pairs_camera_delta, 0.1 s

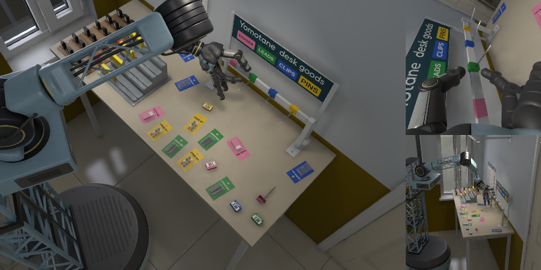R 147 -238 1349, 88 45 17, -43 58 70, 34, tips 0 -30 176, 30 124 157, 0 28 178, -30 122 159. Base. Camera 2087, 4 -50 -86

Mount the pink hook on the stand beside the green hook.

position x=-9 y=+2 z=-5 grip=+1 thumb thumb_x=+0 thumb_y=+0 thumb_z=+0 index index_x=+0 index_y=+1 index_z=-1 middle middle_x=+0 middle_y=-1 middle_z=+0 ring ring_x=+0 ring_y=+2 ring_z=-2 | base forward=+0 left=+0 turn_left=+0.0
